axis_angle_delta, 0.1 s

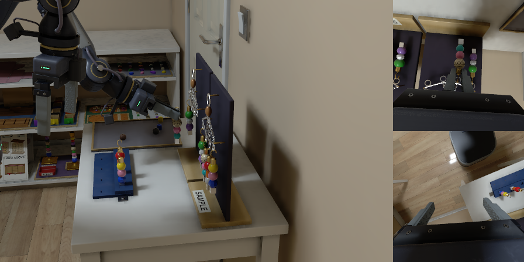R 377 -312 268, -11 2 -99, 30 95 -2, 110. L 628 9 141, 87 0 -50, 0 100 1, 11. Base. Camera 486 -1196 594, 15 91 -38, 99 -16 0

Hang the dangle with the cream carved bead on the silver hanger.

right position: 0.0 0.0 0.0
left position: 1.5 0.1 0.0; rotation: -0.70 -0.71 -0.01 0.1; gripper: 0.0
base: 0.0 0.0 0.0
